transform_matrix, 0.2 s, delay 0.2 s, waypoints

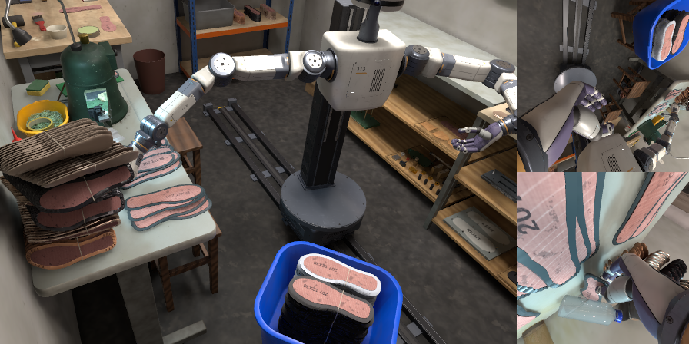R 291 -990 810, -4 -96 -28, 84 12 -53, 0, tips 15 39 124, 20 53 125, 4 52 124, -13 48 122, -28 50 109. L 437 230 918, -40 -92 3, -10 7 99, 39, tips 15 -20 124, 21 -74 125, 4 -74 125, -12 -74 122, -27 -77 109. Base. Camera 1361 -803 1706, -72 23 -65, 25 97 6
right matrix: -0.544 0.838 -0.042 0.291 0.261 0.121 -0.958 -0.990 -0.798 -0.532 -0.285 0.810; gripper: 0.000; thumb: 0.015 0.039 0.124; index: 0.020 0.053 0.125; middle: 0.004 0.052 0.124; ring: -0.013 0.048 0.122; little: -0.028 0.050 0.109
left matrix: 0.912 -0.104 -0.397 0.437 -0.391 0.074 -0.917 0.230 0.125 0.992 0.027 0.918; gripper: 0.039; thumb: 0.015 -0.020 0.124; index: 0.021 -0.074 0.125; middle: 0.004 -0.074 0.125; ring: -0.012 -0.074 0.122; little: -0.027 -0.077 0.109
base: 0.000 0.000 0.000

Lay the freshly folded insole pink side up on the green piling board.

right matrix: -0.384 0.923 -0.010 0.283 0.299 0.114 -0.948 -0.993 -0.874 -0.367 -0.319 0.821; thumb: 0.019 0.067 0.112; index: 0.019 0.035 0.118; middle: 0.005 0.041 0.118; ring: -0.013 0.049 0.122
left matrix: 0.914 -0.105 -0.392 0.437 -0.386 0.076 -0.919 0.230 0.126 0.992 0.029 0.918; gripper: 0.040; thumb: 0.015 -0.019 0.125; index: 0.022 -0.074 0.125; little: -0.028 -0.077 0.109
base: 0.000 0.000 0.001
